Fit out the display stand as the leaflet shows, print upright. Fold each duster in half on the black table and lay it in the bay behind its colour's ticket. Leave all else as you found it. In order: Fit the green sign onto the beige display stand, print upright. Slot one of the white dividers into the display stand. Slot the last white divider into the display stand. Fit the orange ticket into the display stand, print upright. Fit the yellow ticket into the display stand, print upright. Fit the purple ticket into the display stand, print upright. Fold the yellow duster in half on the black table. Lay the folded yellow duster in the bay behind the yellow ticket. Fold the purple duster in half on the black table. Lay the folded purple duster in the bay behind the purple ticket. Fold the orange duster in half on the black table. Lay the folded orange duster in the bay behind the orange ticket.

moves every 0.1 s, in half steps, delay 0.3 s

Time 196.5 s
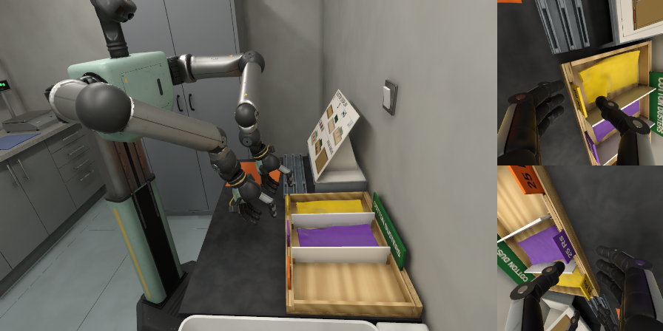C527 R494643447542591504416538539048t500467645i523532646m500532646r477532646e422533398 L512643491542591504584463461048t500533645i523468646m500468646r477468646e492540550

L498498499 B443541533
B445540532
B448539530
B450537528
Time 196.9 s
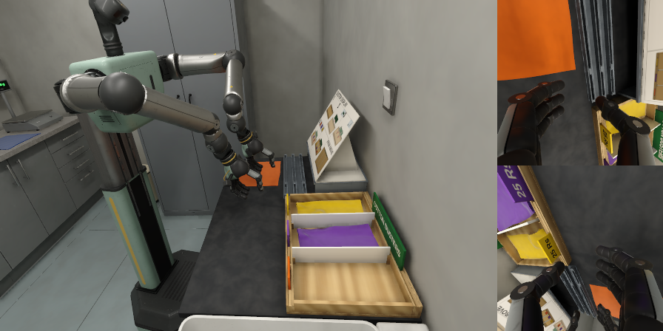C527 R483643486542591508412538530048t500467645i523532646m500532646r477532646e417533430 L497643532541591508588463470048t500533645i523468646m500468646r477468646e472540588

B454533526
B459530524
B465526521
B469523518
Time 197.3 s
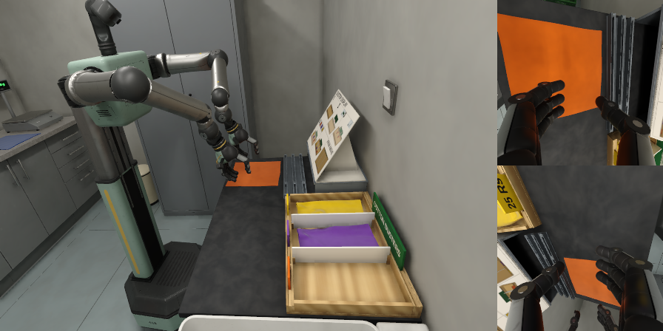C527 R472643519541591511410538522048t500467645i523532646m500532646r477532646e410533458 L481643566541591511590462478048t500533645i523468646m500468646r477468646e451540619

B475519514
B481515511
B486511508
B493505504
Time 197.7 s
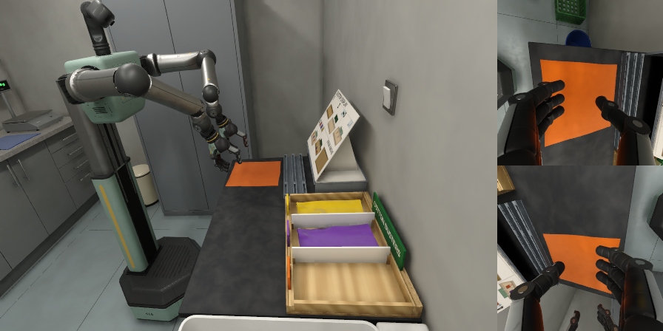C527 R463643539540590513409538517048t500467645i523532646m500532646r477532646e405533474 L470643586540591513591462483048t500533645i523468646m500468646r477468646e437540638

hold
hold
hold
hold
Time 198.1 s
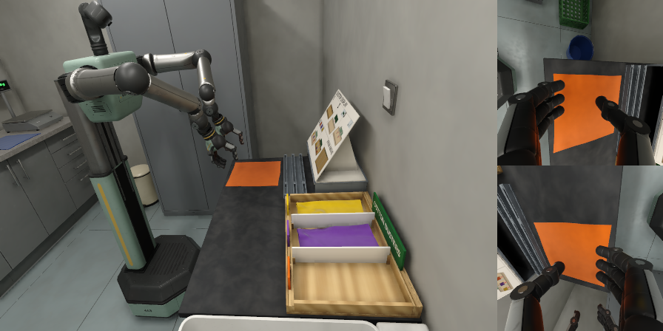C527 R460643545540590514409538516048t500467645i523532646m500532646r477532646e404533479 L466643592540591514591462484048t500533645i523468646m500468646r477468646e433540643

hold
hold
hold
hold
